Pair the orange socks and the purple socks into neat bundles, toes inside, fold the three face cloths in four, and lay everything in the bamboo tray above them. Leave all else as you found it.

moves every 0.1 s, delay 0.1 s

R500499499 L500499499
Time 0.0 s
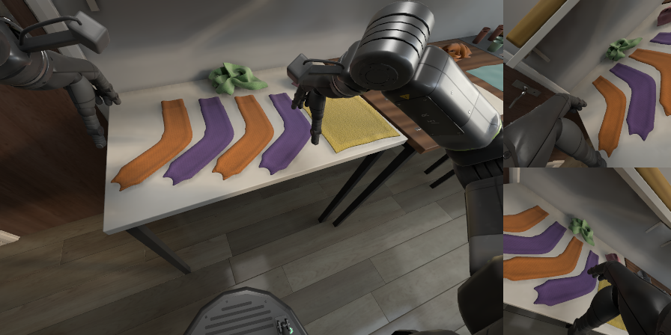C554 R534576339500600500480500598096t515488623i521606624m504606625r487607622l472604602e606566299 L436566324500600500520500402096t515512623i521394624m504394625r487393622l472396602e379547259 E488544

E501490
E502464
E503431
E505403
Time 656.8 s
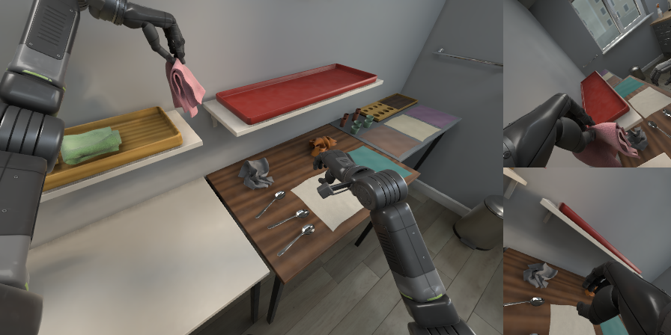C542 R553609363491588546484453587027t515526624i521568625m504568625r487568622l472570609e588622260 L454537394528594518421534449001t515466624i522449626m502451627r487453621l472451609e411545314 E508542

hold
hold
hold
hold
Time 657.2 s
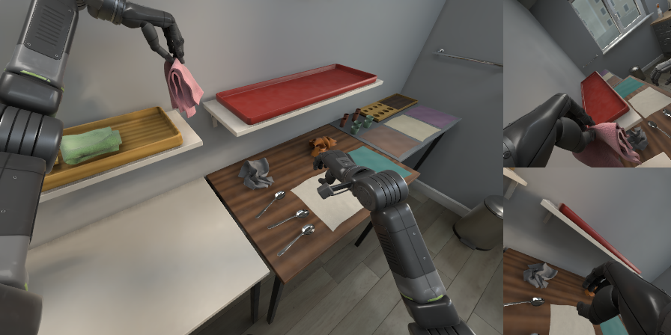C542 R553609363491588546484453587027t515526624i521568625m504568625r487568622l472570609e589623261 L453537394529594518421534449001t515466624i522449626m502451627r487453621l472451609e411546314 E508542

hold
hold
hold
hold
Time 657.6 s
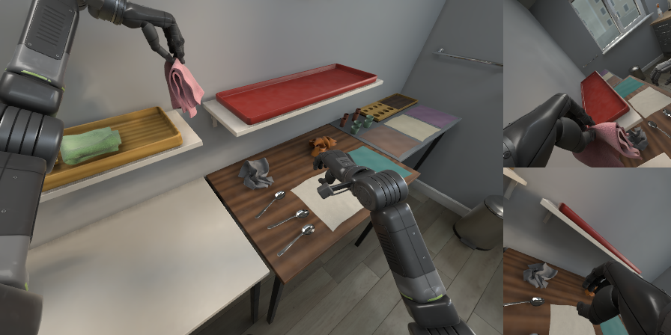C542 R553609363491588546484453587027t515526624i521568625m504568625r487568622l472570609e589622261 L453537394529594518421534449001t515466624i522449626m502451627r487453621l472451609e411546314 E508542

E514493
E542480
E572466
E590458
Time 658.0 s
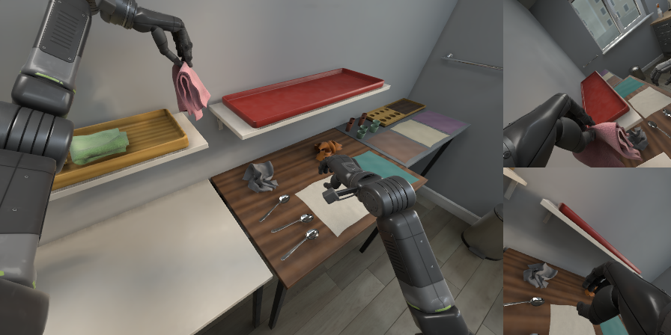C540 R565610357496588547492453588027t515526624i521568625m504568625r487568622l472570609e591623252 L469538398530594516417534456001t515466624i522449626m502451627r487453621l472451609e419546322 E513540

E586460
E561472
hold
hold
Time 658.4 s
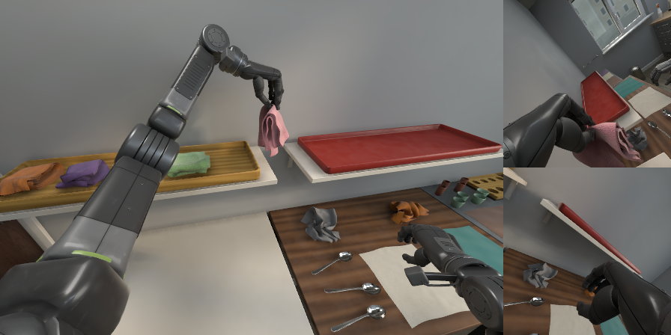C531 R604613328511588546521453586027t515526624i521568625m504568625r487568622l472570609e594627220 L526541398534594505407534486001t515466624i522449626m502451627r487453621l472451609e454550342 E532531

hold
hold
hold
hold
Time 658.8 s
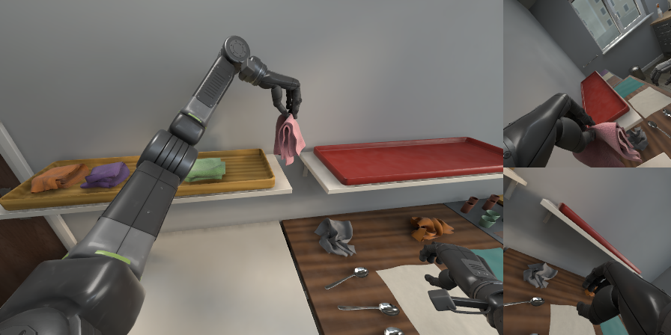C530 R606614325512588545523453585027t515526624i521568625m504568625r487568622l472570609e594627218 L530542397534594504407534488001t515466624i522449626m502451627r487453621l472451609e457550343 E534530

hold
hold
hold
L500503501
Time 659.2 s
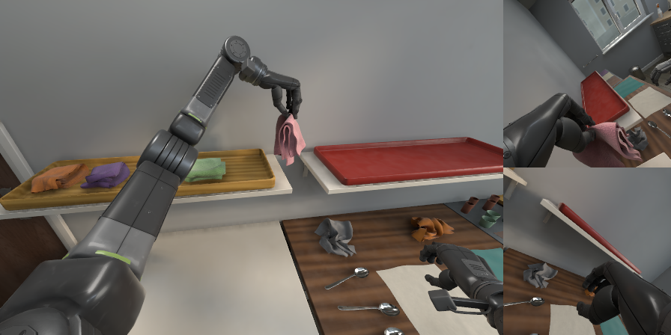C530 R606614325512588545523453585027t515526624i521568625m504568625r487568622l472570609e594627218 L530542397534594504407534488001t515466624i522449626m502451627r487453621l472451609e457550343 E534530

L500507504
L500511506
L499512506
L499513506
